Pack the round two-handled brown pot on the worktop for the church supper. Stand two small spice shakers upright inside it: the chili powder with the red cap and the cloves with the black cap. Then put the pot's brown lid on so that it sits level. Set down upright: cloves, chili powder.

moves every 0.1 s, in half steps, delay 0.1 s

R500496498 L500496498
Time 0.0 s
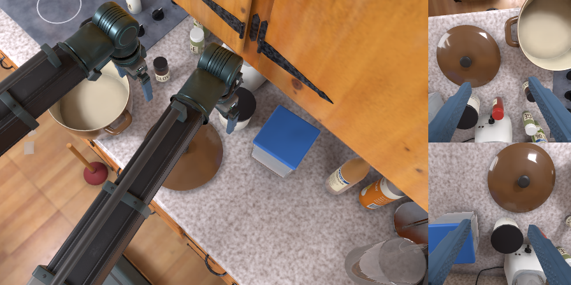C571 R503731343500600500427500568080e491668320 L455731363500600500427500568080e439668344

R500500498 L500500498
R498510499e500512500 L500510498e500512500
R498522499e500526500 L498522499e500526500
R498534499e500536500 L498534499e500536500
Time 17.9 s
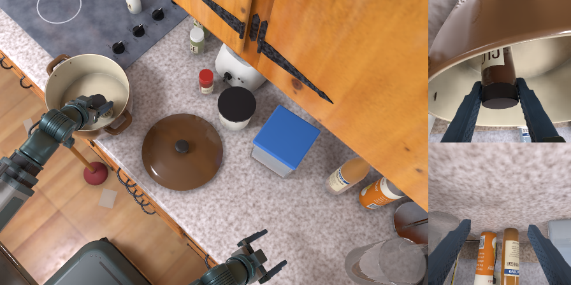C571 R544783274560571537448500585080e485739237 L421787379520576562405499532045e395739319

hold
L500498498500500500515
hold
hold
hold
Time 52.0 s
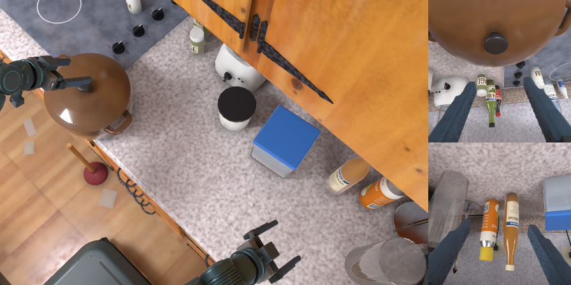C571 R544743274560571537448500585080e485699237 L415748382538578550424496564066e382699327

hold
hold
hold
hold
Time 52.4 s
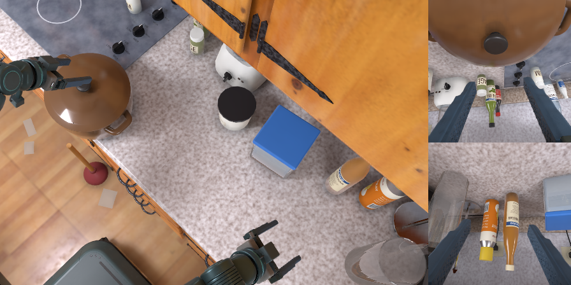C571 R544743274560571537448500585080e485699237 L415748382538578550424496564066e382699327

done
